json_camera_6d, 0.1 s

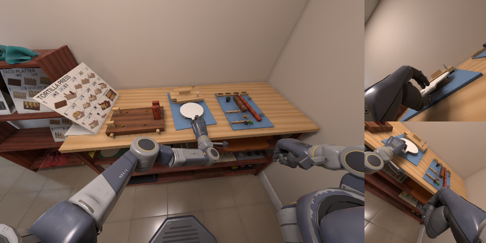R 364 148 471, 0 70 71, -9 -71 70, 0, tips 21 44 80, 17 48 124, 6 44 75, -10 40 66, -22 38 59. L 92 9 737, -17 -19 97, 11 97 21, 22, tips 15 -28 125, 23 -66 125, 7 -66 125, -10 -40 66, -21 -39 60. Base. Camera 573, 0 -70 -72
{"right": {"position": [0.364, 0.148, 0.471], "rotation": [-0.996, 0.068, -0.063, -0.093, -0.708, 0.700], "gripper": 0.000, "thumb": [0.021, 0.044, 0.080], "index": [0.017, 0.048, 0.124], "middle": [0.006, 0.044, 0.075], "ring": [-0.010, 0.040, 0.066], "little": [-0.022, 0.038, 0.059]}, "left": {"position": [0.092, 0.009, 0.737], "rotation": [0.979, -0.143, 0.144, 0.111, 0.971, 0.212], "gripper": 0.022, "thumb": [0.015, -0.028, 0.125], "index": [0.023, -0.066, 0.125], "middle": [0.007, -0.066, 0.125], "ring": [-0.010, -0.040, 0.066], "little": [-0.021, -0.039, 0.060]}, "base": [0.000, 0.000, 0.000]}

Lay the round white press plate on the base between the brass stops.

{"right": {"position": [0.364, 0.148, 0.471], "rotation": [-0.996, 0.069, -0.062, -0.093, -0.708, 0.700], "gripper": 0.000, "thumb": [0.021, 0.044, 0.080], "index": [0.017, 0.047, 0.125], "middle": [0.006, 0.044, 0.074], "ring": [-0.010, 0.040, 0.067], "little": [-0.022, 0.038, 0.059]}, "left": {"position": [0.089, -0.001, 0.747], "rotation": [0.979, -0.143, 0.143, 0.112, 0.972, 0.208], "gripper": 0.019, "thumb": [0.015, -0.032, 0.125], "index": [0.023, -0.064, 0.125], "middle": [0.007, -0.063, 0.125], "ring": [-0.010, -0.040, 0.065], "little": [-0.021, -0.039, 0.059]}, "base": [0.000, 0.000, 0.000]}
